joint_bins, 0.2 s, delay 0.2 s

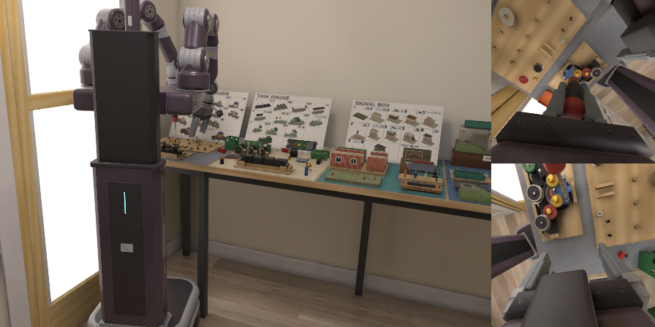R joints 4 20 60 92 78 18 -153, 367 -145 113, 9 29 -95, 96 -30 0, 94. L joints -32 29 32 86 0 34 136, 406 -28 201, -1 0 -100, -97 -24 1, 30. Torso joints 830. Base. Camera -1618 -545 507, 96 8 -26, 9 -100 3

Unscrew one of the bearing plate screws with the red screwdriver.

128 127 129 128 128 128 128 255 128 126 127 129 128 131 147 56 128 128 128 128
